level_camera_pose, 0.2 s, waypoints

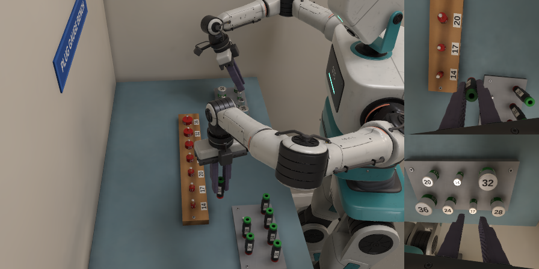R 139 907 1360, 42 91 -4, 8 0 100, 28. L 47 890 832, 1 100 0, 95 -1 30, 19. Base. Camera 991, 0 65 76, 100 0 0
R535727590542591496508500600028 L512722458501600500595499530019 B500500500

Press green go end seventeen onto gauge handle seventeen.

R535727590542590496508500600028 L503721465500600500598500520009
